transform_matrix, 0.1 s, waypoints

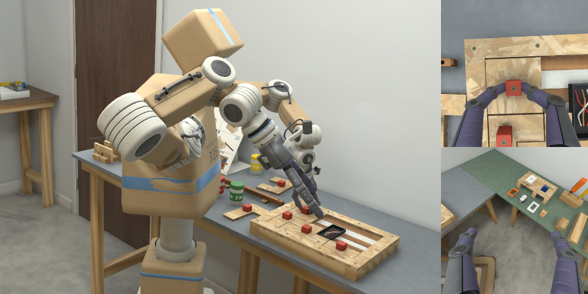R 322 -434 1280, 68 -7 -73, -4 -100 6, 126, tips 0 -74 146, 0 74 147. L 431 323 917, 19 24 -95, 78 -63 0, 22, tips 0 18 146, 0 -20 147. Base. Camera 160 -1376 1675, -3 95 -31, 100 5 7
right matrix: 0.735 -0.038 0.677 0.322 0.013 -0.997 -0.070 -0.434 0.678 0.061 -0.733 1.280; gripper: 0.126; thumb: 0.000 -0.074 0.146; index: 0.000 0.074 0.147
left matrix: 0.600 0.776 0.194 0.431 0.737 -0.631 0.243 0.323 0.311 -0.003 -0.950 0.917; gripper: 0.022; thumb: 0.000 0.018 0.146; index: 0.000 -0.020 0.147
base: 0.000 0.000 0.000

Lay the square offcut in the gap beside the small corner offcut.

right matrix: 0.735 -0.038 0.677 0.322 0.014 -0.997 -0.071 -0.435 0.678 0.061 -0.732 1.280
left matrix: 0.595 0.781 0.188 0.431 0.743 -0.624 0.242 0.323 0.306 -0.005 -0.952 0.923; gripper: 0.026; thumb: 0.000 0.021 0.146; index: 0.000 -0.023 0.147
